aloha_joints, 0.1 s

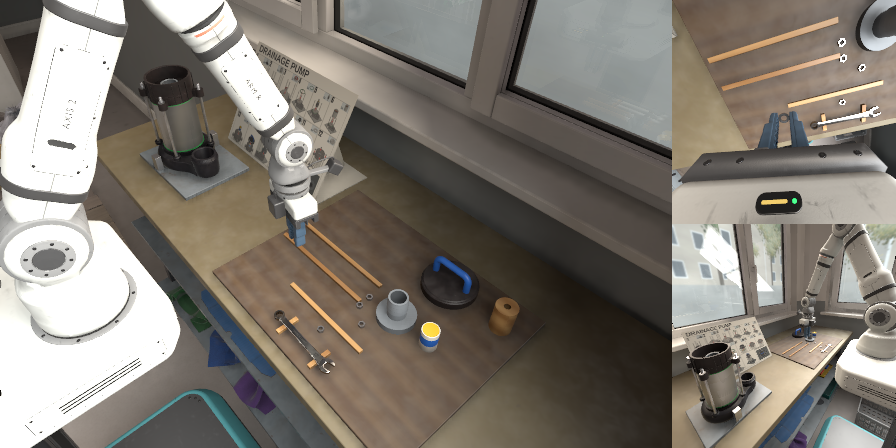R joints 13 24 131 0 24 -1, 440 -86 139, 1 -1 -100, -20 -98 0, 15. Torso joints 563. Base. Camera 45 -650 809, 49 55 -68, 74 -67 -1
[0.221, 0.419, 2.289, -0.008, 0.424, -0.014, 0.14, 0.563, 0.000, 0.000, 0.000]

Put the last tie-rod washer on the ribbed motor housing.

[0.056, 0.372, 2.270, 0.008, 0.489, 0.208, 0.11, 0.563, 0.000, 0.000, 0.000]
